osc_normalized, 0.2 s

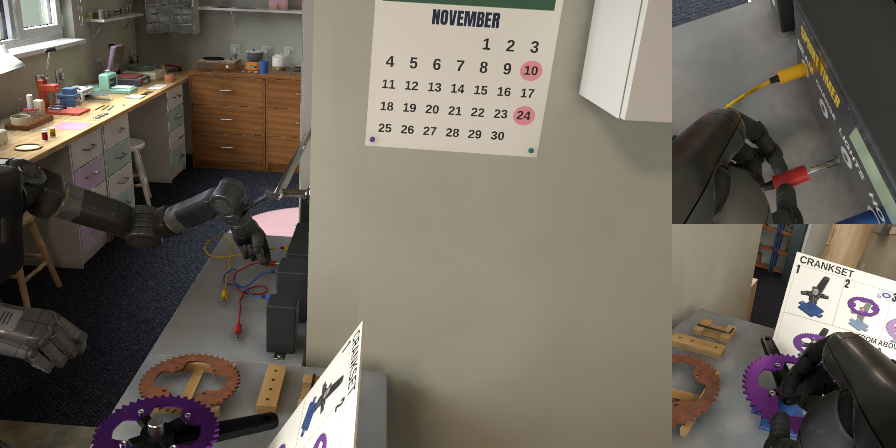R 425 -348 1022, 34 38 -86, 94 -13 31, 7, tips 17 31 106, 18 62 108, 6 44 74, -10 40 66, -22 39 60. L 606 336 869, 40 -29 -87, 4 -94 33, 2, tips 18 -35 106, 19 -58 108, 7 -45 63, -10 -43 55, -22 -42 50. Base. Camera 873 -1157 1578, -6 93 -36, 100 8 4

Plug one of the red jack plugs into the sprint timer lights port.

[0.000, 0.000, 0.000, 0.000, 0.000, 0.000, 0.86, 0.000, 0.000, 0.000, 0.000, 0.000, 0.000, 0.000, 0.000, 0.000, 0.000, 0.000, 0.000, 0.000, 0.000, 0.000, 0.029, -0.001, 0.001, -0.008, -0.009, 0.006, 0.99, 0.000, 0.000, 0.000, 0.000, 0.000, 0.000, 0.000, 0.000, 0.000, 0.000, 0.000, 0.000, 0.000, 0.000, 0.000, 0.000, 0.000, 0.000]
